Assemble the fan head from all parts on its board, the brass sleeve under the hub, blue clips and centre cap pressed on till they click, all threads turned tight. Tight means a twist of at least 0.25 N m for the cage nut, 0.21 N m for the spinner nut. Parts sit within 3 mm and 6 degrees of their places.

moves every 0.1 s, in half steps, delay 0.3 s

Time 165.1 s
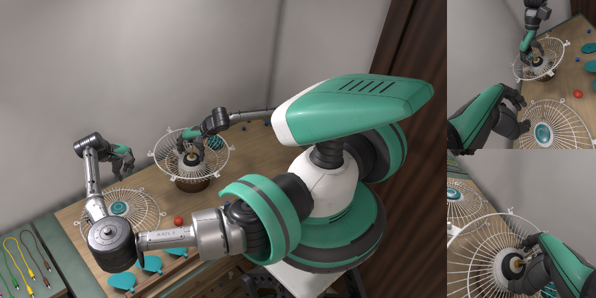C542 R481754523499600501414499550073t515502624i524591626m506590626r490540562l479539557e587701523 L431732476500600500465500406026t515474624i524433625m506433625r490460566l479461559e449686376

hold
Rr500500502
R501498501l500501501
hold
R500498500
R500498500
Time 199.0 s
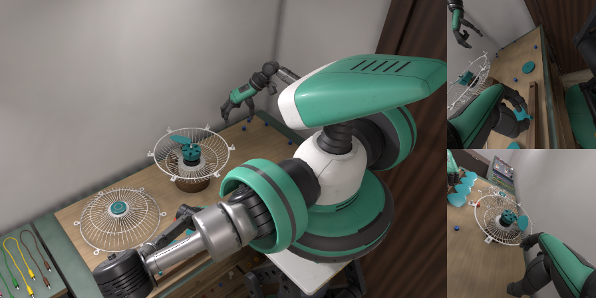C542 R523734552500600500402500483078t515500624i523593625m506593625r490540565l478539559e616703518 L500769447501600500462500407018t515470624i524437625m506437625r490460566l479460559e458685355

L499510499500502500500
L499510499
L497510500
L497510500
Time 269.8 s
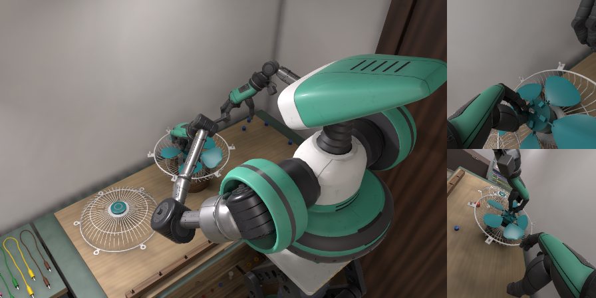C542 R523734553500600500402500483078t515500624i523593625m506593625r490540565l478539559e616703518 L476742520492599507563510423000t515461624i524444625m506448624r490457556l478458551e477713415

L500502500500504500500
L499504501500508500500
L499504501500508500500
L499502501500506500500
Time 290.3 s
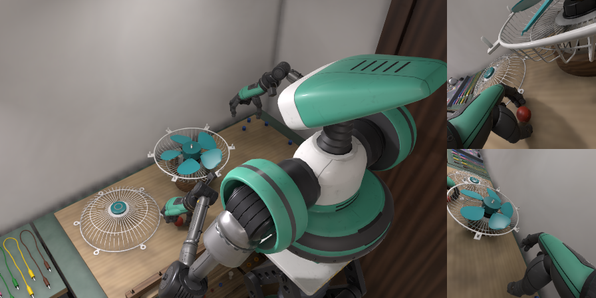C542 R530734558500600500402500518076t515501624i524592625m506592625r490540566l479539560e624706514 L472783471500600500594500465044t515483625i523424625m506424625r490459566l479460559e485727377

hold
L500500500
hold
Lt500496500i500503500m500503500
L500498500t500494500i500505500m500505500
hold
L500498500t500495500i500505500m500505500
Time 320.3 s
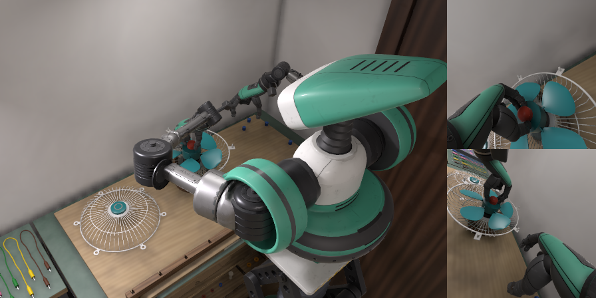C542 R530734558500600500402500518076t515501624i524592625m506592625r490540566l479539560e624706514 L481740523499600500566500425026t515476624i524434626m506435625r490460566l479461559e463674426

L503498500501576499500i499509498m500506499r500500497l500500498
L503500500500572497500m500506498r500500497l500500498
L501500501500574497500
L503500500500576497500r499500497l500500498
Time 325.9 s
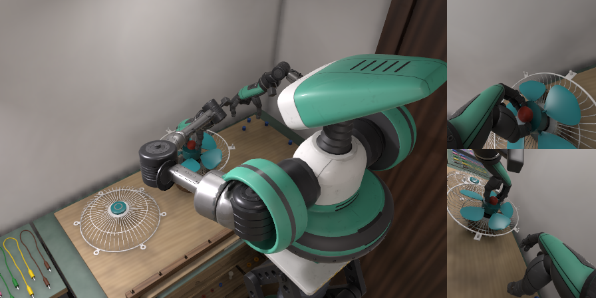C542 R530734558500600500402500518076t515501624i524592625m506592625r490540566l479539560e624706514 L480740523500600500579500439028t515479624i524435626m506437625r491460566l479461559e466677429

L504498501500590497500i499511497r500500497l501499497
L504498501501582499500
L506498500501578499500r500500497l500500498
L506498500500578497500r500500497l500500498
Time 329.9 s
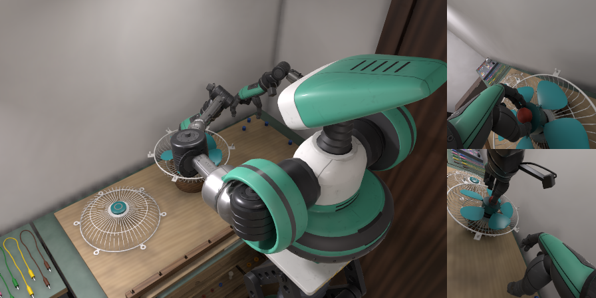C542 R530734558500600500402500518076t515501624i524592625m506592625r490540566l479539560e624706514 L481740523500600500595500532036t515479624i523428626m506428626r490460566l479461560e488680447

hold
hold
L500500500500502500500t500497500i500505499m500504499
L500500500500508500500t500495500i500506499m500506499
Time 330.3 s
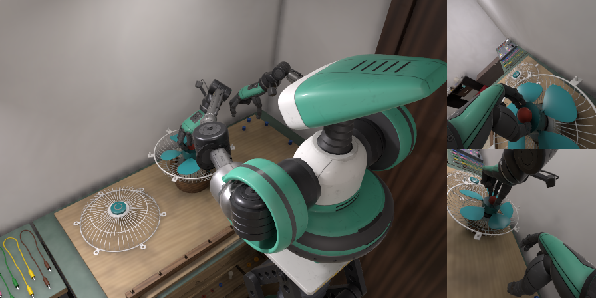C542 R530734558500600500402500518076t515501624i524592625m506592625r490540566l479539560e624706514 L481739522500600500582500557036t515479624i523428626m507428626r490460566l479461560e499680453

L500500500500522500500i500506500m500505500
L500500500500540500500t500501500i500504500m500504500
L499500499499568499500i500504500m500504500e419496459
L500502497499592499500i500505500m500499500
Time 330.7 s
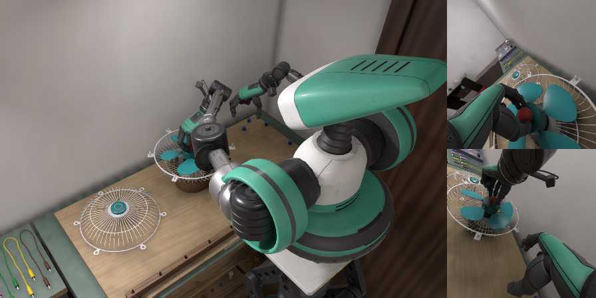C542 R530734558500600500402500518076t515501624i524592625m506592625r490540566l479539560e624706514 L481740522500600500583500555031t515477624i523431625m506431625r490460566l479461560e498680452

L501502499499602499500t500496500i500501500m500501500
L504502499500604497500t500489498i500502499m500502499r500500498l500499498e415482435
L506500500500606497500t500485497i499505498m500506498r500500497l501500497
L503498500501606499500t500486497i499507498m499506498l501499497
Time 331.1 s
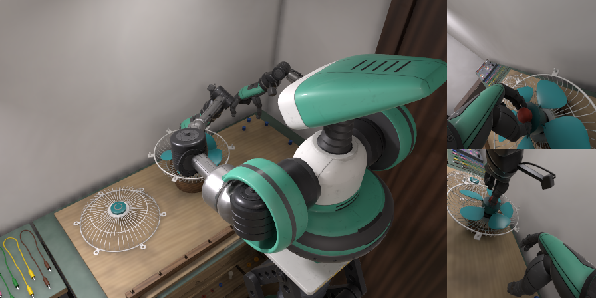C542 R530734558500600500402500518076t515501624i524592625m506592625r490540566l479539560e624706514 L481740523499600500599501511028t515479624i524436625m506435625r490460566l479461560e482680444

L503498500501604499500t500487497i499509497m499508497r500500497l501499497e445484434
L503500500501604499500r500500497
L503500500500604497500t499488497l500500498
L504500499500600497500r500500497l500500498e477488463
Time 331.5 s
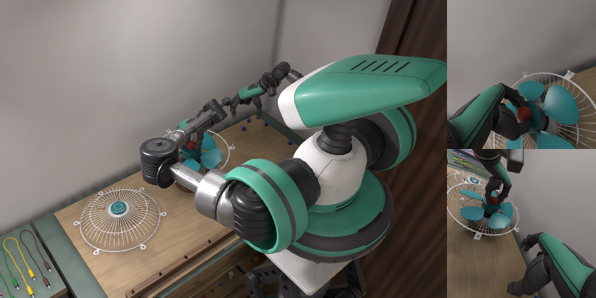C542 R530734558500600500402500518076t515501624i524592625m506592625r490540566l479539560e624706514 L481740523500600500579500439025t516475624i524435625m506434625r490460563l479461557e466677430

L503498500501590499500
L500498503501580499500t500487497r500499497l500499498
L500498503500576497500
L500498503500578497500
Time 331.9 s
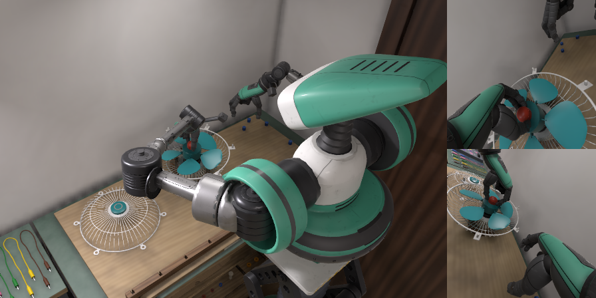C542 R530734558500600500402500518076t515501624i524592625m506592625r490540566l479539560e624706514 L481740523499600499515499401024t515474624i524435625m506435625r490460560l479460554e459674419

L500498503501580499500t501487497i498508498r499499498l500499498
L500498503501584499500
L500500503500592500500
L500500503500590500500t499486497m500506498r500498499
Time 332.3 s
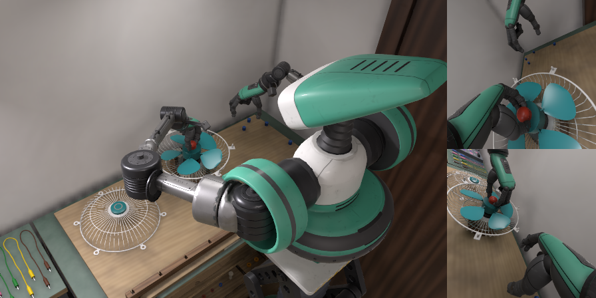C542 R530734558500600500402500518076t515501624i524592625m506592625r490540566l479539560e624706514 L481740523499600499458499409024t515475624i524436625m506435625r490459558l479459552e460677420

L499498504500576500500
L500498503500552500500
L501498501499526501500
hold
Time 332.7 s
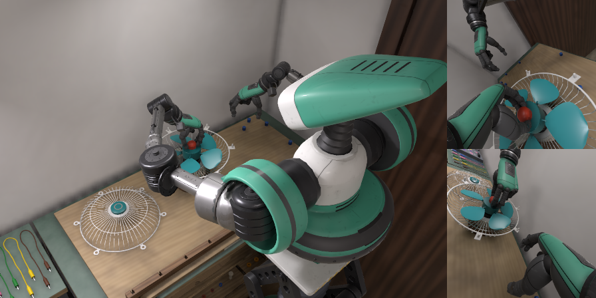C542 R530734558500600500402500518076t515501624i524592625m506592625r490540566l479539560e624706514 L482740523500600500412500452024t517475624i523435625m506435625r490458556l478458551e470682433

hold
hold
L500500500500498500500t498489497i499507498m500505498
L500500500500494500500t499496499i500503499m500502499
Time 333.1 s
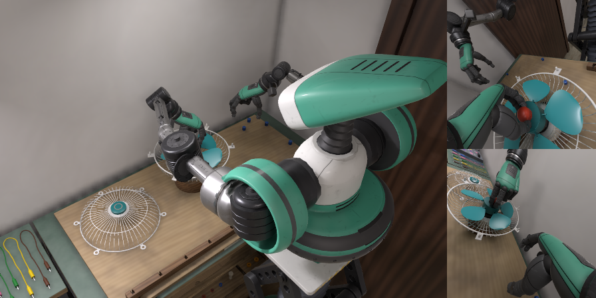C542 R530734558500600500402500518076t515501624i524592625m506592625r490540566l479539560e624706514 L482740523500600500403500475025t516475624i523435625m506435625r490457556l478458551e481680443

L500500500500478500500t500501500i500499500m500499500
L499500501501460501500
L499500499501436501500t500501500i500498500m500498500e425506422
L500500497500416500500t500502500i500498500m500497500
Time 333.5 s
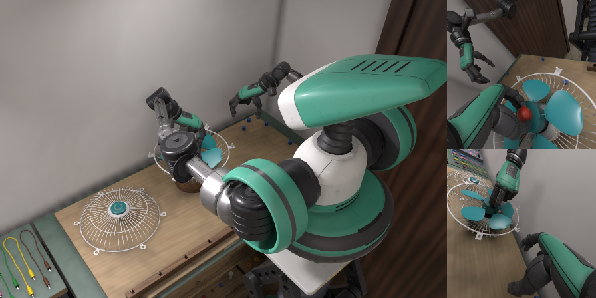C542 R530734558500600500402500518076t515501624i524592625m506592625r490540566l479539560e624706514 L482740523500600500404500473025t516476624i523435625m506435625r490457556l478458551e479681442

L501500496500412497500t500504500i500496500m500495500
L501498499501416499500t500503500e458472446
L501498499501418499500t500501500i500497500m500496500r500501502l500501501
L503498497501422499500i500498500r500502506l501502505
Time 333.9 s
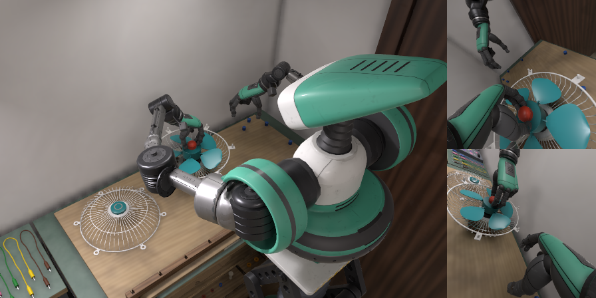C542 R530734558500600500402500518076t515501624i524592625m506592625r490540566l479539560e624706514 L481740523499600499424499434029t516478625i524433625m506433625r490457556l478458551e466682427

L504498499501424499500t499499500r500502504l500502504e490480487
L503500500500422500500r500503504l501501506
L500500500500418500500t499499500r500502504
L499498501500412500500l501500504
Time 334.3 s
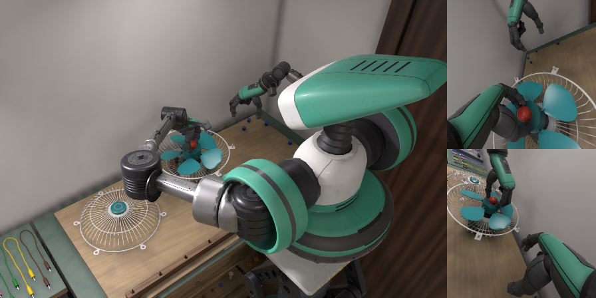C542 R530734558500600500402500518076t515501624i524592625m506592625r490540566l479539560e624706514 L481740523499600500475500403036t516480625i524429625m506428625r490458558l478459552e459675419

L499498501500404500500l500500502e525502542
L499498501499398501500r500500502
L497498503499394501500
L499500501499392501500e564512575
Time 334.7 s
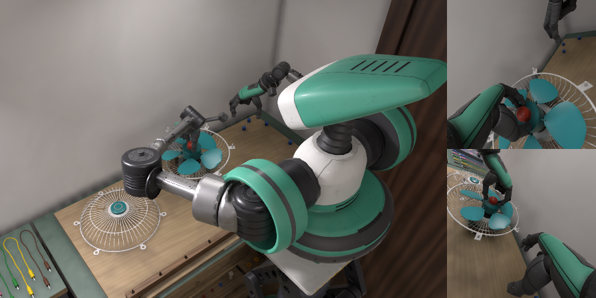C542 R530734558500600500402500518076t515501624i524592625m506592625r490540566l479539560e624706514 L482740523500600500534500406036t515479625i524428625m506428625r490461563l479461558e460675421

L499500499499392501500r500499501
L499498499499394501500
L501500499499396501500
L501500499497400500500
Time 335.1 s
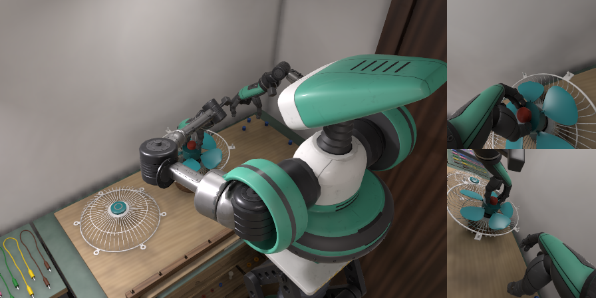C542 R530734558500600500402500518076t515501624i524592625m506592625r490540566l479539560e624706514 L481740523501600501589500455036t515479625i524428625m506428625r490461565l478461559e469677433

L501500499497416500500
L501498499499436501500
L500498497500462500500
hold
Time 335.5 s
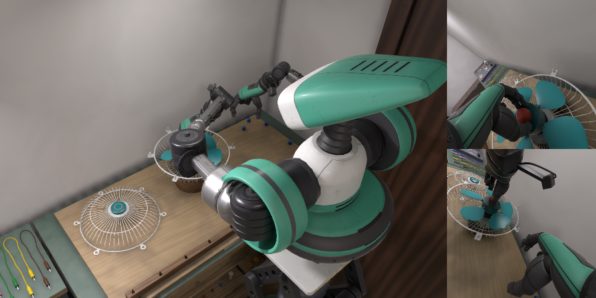C542 R530734558500600500402500518076t515501624i524592625m506592625r490540566l479539560e624706514 L481740523500600501596500529036t515479625i524428625m506428625r490460566l478461559e487680447

L500500497
hold
hold
L500500500500502500500t500497500i500502500m501501500
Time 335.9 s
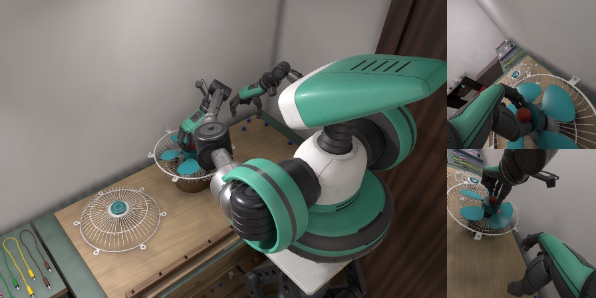C542 R530734558500600500402500518076t515501624i524592625m506592625r490540566l479539560e624706514 L481740523500600500582500557036t515479625i524428625m506428625r490460566l478461559e500680453

L500500500500508500500t500494500i500505500m501504500
L500500500500522500500e465498487
L500500500500540500500t500499500i500505500m500504500
L499500499500568500500i500505500m500504500
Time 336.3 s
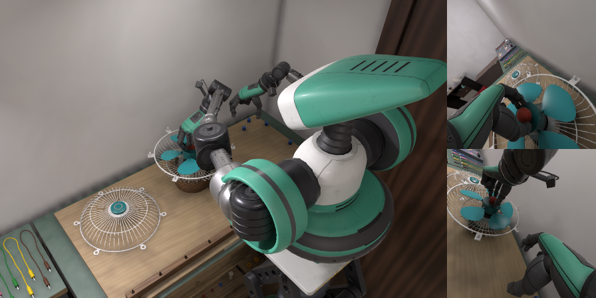C542 R530734558500600500402500518076t515501624i524592625m506592625r490540566l479539560e624706514 L481740523500600500582500557035t515478625i524428625m506428625r490460566l478461559e500680453

L500500497499592499500i500505500m500499500e401494443
L501500496499602499500i500505500
L503500497499604499500t499494499i500501500m500501500e415480435
L504500499501606499500t500488498i499503499m499505499r500500498l501500499
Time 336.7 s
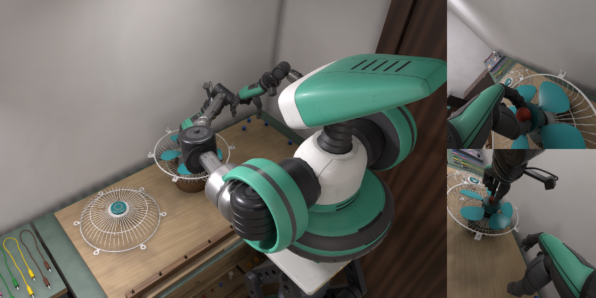C542 R530734558500600500402500518076t515501624i524592625m506592625r490540566l479539560e624706514 L481740523500600500596500529027t515476625i524434625m507432625r490460566l478461559e488680447

L504500499501606499500t500483496i499506498m499508498r500500497l501500497
L503500500501606499500i499508497e443484432
L503500500500604497500t500485496i499511497m500507498r500500497
L501498501500602497500r500500497l500500498
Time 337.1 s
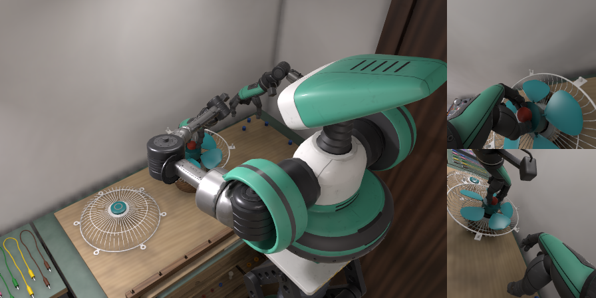C542 R530734558500600500402500518076t515501624i524592625m506592625r490540566l479539560e624706514 L481740523500600500589500455026t516475625i524435626m506433625r490460566l479461559e469677434

L503500500500600497500t500486497l500500498e479488467
L501498501501592499500m500508498r500500497l500499498
L499498501503582500500
L499498501501576499500t501486496r500499497l500499498
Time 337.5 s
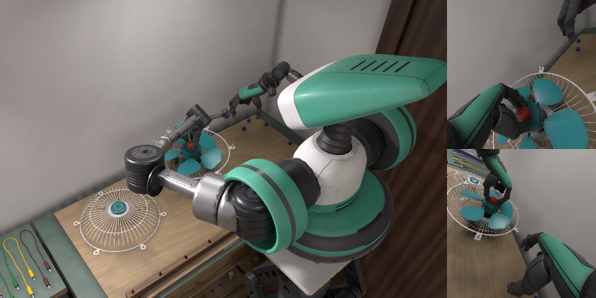C542 R530734558500600500402500518076t515501624i524592625m506592625r490540566l479539560e624706514 L481740523500600499533499406024t516473624i524435626m506433625r490460562l479460556e460674421

L499500501500576497500
L500500503500576497500
L500498503501582499500t501485496i498509497r499499498l500499498
L500500503500590500500
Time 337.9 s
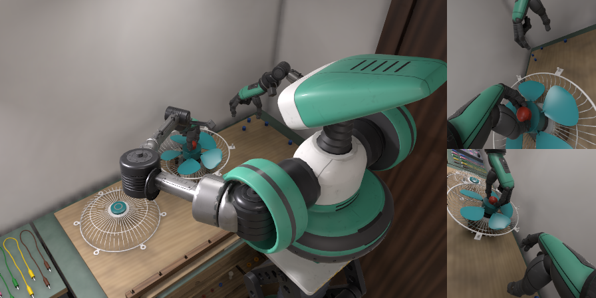C542 R530734558500600500402500518076t515501624i524592625m506592625r490540566l479539560e624706514 L482740523499600500471499404024t515474625i525436626m506434625r490460559l479459553e459675419

L500500503500590500500
L500498503499576499500m500506498r500498499
L500498503499554499500
L501498501500528500500
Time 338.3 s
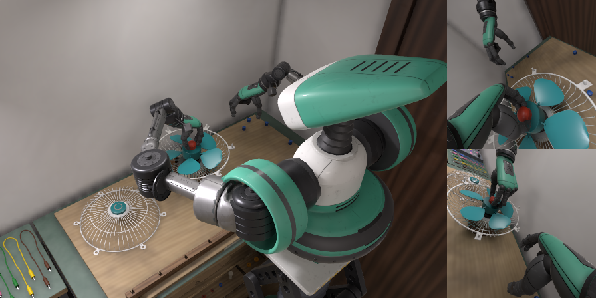C542 R530734558500600500402500518076t515501624i524592625m506592625r490540566l479539560e624706514 L482740523499600500422500438024t517474625i524436626m506435625r490459556l478458551e466682428

hold
hold
hold
L501498501499498501500t499487497i499508498m500505498
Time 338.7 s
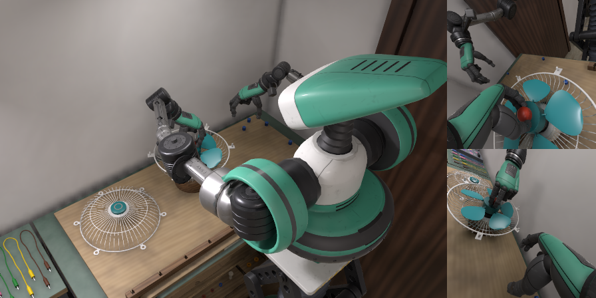C542 R530734558500600500402500518076t515501624i524592625m506592625r490540566l479539560e624706514 L482740523500600501403500475024t517475625i524436626m506435625r490457556l478458551e479681441

L500498503499492501500t500495499i499503499m500502499
L500498503500478500500t500501500i500499500m500499500
L500500500500460500500t500501500m500499500e446508452
L500500497500436500500t500501500i500498500m500498500
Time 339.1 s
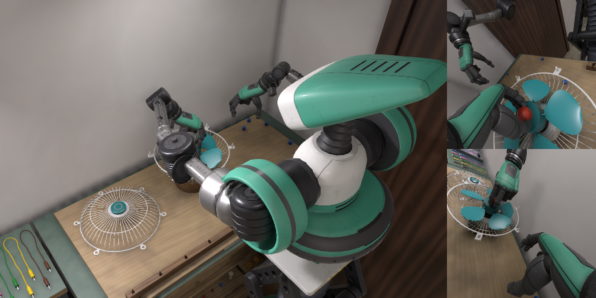C542 R530734558500600500402500518076t515501624i524592625m506592625r490540566l479539560e624706514 L482740523500600500403500475024t517475625i524436626m506435625r490457556l478458551e479681442

L500500497501416499500t500501500i500498500m500497500e428496417
L501500496501412499500t500504500i500495500m500495500
L503498497501416499500i500494499m500495500r500501502l500501501
L504498499501420499500t499501499r500502506l501502505
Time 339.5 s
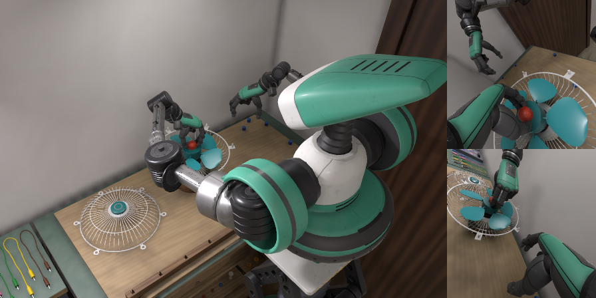C542 R530734558500600500402500518076t515501624i524592625m506592625r490540566l479539560e624706514 L482740524499600500415499448028t517477625i524433626m507433625r490457556l478458551e469682432

L503498500501422499500i499498500r500502505l500502504
L501500499501424499500r500502504l501501506
L501500499499422499500t499499500r500501505l500501504
L500498500499416499500l501501504
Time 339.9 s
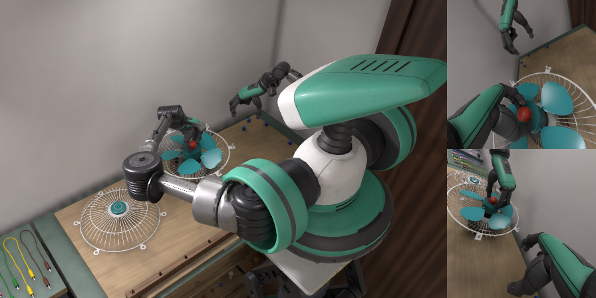C542 R530734558500600500402500518076t515501624i524592625m506592625r490540566l479539560e624706514 L482740523499600500461499408037t516480625i524428625m507428625r490458558l478459552e459677420

L499498501500412500500r500499503l500500502
L499498501500404503500r500500502
L499498501499398501500r500500501e538508558
L499498501499394501500
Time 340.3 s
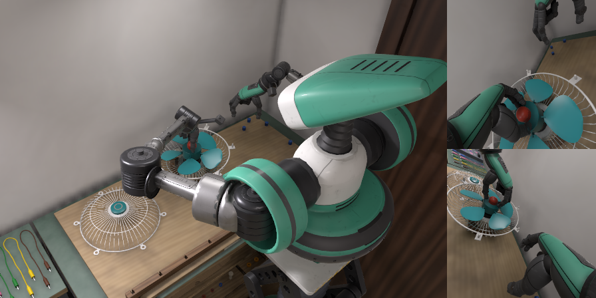C542 R530734558500600500402500518076t515501624i524592625m506592625r490540566l479539560e624706514 L482740523500600499518499402036t515479624i523427626m507427625r490460564l478461558e459673419

L499500501499392501500
L500500500499392501500e574516574
L500500500499394501500
L500498500499396501500
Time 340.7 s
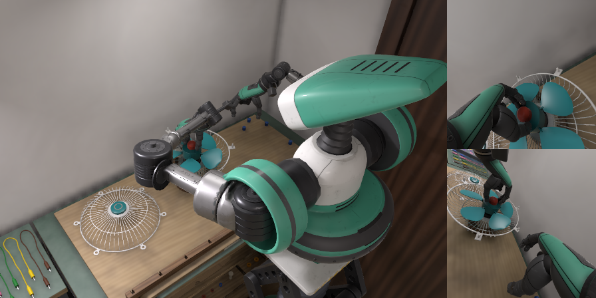C542 R530734558500600500402500518076t515501624i524592625m506592625r490540566l479539560e624706514 L481740523501600500579500439036t515478624i523427626m507427625r490460566l478461559e466675430

L501500499497400500500
L501498499499416501500
L503500497499436501500
L500500497500462500500
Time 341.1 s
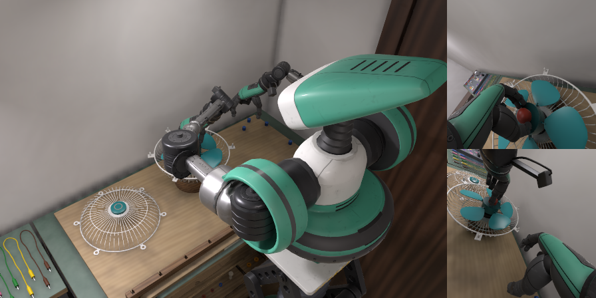C542 R530734558500600500402500518076t515501624i524592625m506592625r490540566l479539560e624706514 L481740523500600501599500511036t515478624i523427626m507427625r490460566l478461559e482679444

L500500497
hold
hold
L499498499500504500500t500498500i500503500m500502500
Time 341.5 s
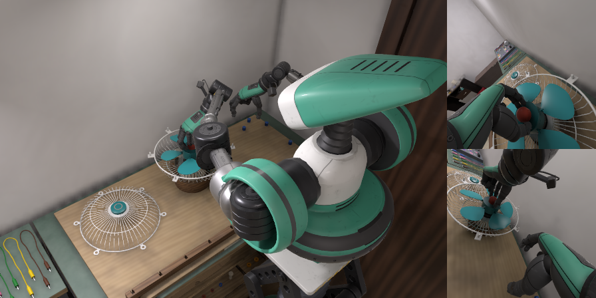C542 R530734558500600500402500518076t515501624i524592625m506592625r490540566l479539560e624706514 L482740523500600500583500556036t515478624i523427626m507427625r490460566l478461559e500680453

L500498500500508500500t500496500i500505500m500505500
L500500500500522500500t500496500i500505500
L501500499500540500500t500496500i500505500m500505500e441498477
L500500497500566500500t500496500i500505500m499500500
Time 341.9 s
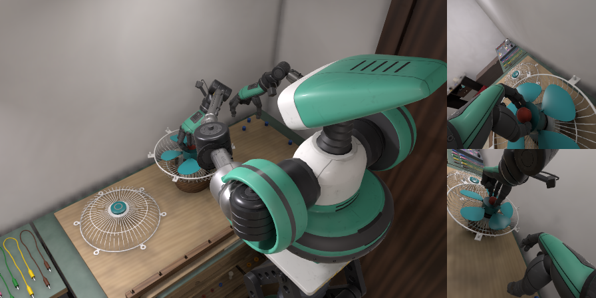C542 R530734558500600500402500518076t515501624i524592625m506592625r490540566l479539560e624706514 L481740523500600500583500556035t515478624i523428626m507428625r490460566l478461559e500680453

L499500499499592499500t500501500i500505500
L500502497499604499500t499500500i500501500m500501500e404484438
L503502497499606499500t499485496i499507498m500508498r500500499l501500499
L503500497500604497500t502469489i498513495m500515494r500500497l501500497
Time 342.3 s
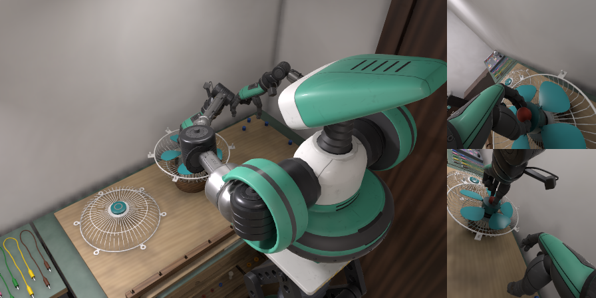C542 R530734558500600500402500518076t515501624i524592625m506592625r490540566l479539560e624706514 L481740523500600500595500530027t516475624i523434626m506432626r490460566l478461559e488679447

L501498499501604499500t503461483i498519492m499518492e432482429
L501498499501606499500t503463484i497520492r500500497
L501498499501606499500m499518492r500500497l501500498
L501498499500604497500m500518492l501500498e466486449
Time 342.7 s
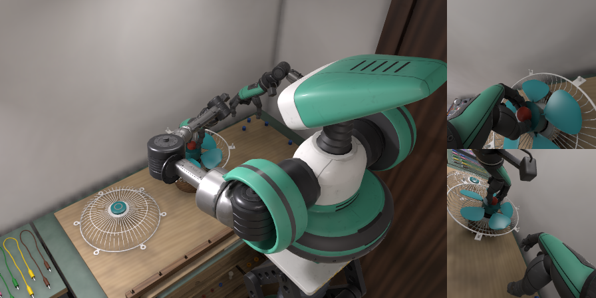C542 R530734558500600500402500518076t515501624i524592625m506592625r490540566l479539560e624706514 L481740523500600500590500455024t516473624i523435626m506434625r490460565l479461558e470677434

L501498499500602497500i498521492r500500497l500500498
L500498500501592499500r500500497l500500498e489488483
L501496501503580500500
L500496503501576499500t503464484r500499498l500499498
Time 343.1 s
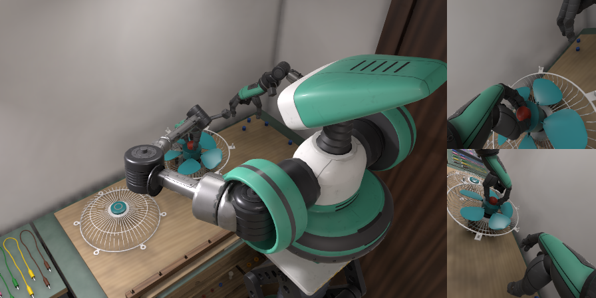C542 R530734558500600500402500518076t515501624i524592625m506592625r490540566l479539560e624706514 L482740523500600499533499406022t517472624i523434625m504434625r490460561l479461555e460674421

L500496503500576497500
L501496501501578499500
L501496501501582501500r499499499l500499499
L500496503500592500500
